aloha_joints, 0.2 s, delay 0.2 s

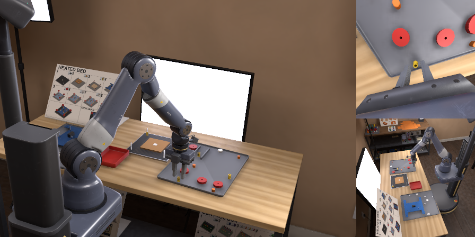R joints 31 44 95 0 41 -24, 427 -219 37, 0 0 -100, -12 -99 0, 29. Torso joints 499. Base. Camera -966 -744 976, 85 33 -42, 37 -93 3
[0.540, 0.771, 1.665, 0.005, 0.709, -0.425, 0.27, 0.499, 0.000, 0.000, 0.000]

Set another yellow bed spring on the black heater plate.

[0.539, 0.808, 1.664, 0.005, 0.671, -0.423, 0.27, 0.499, 0.000, 0.000, 0.000]
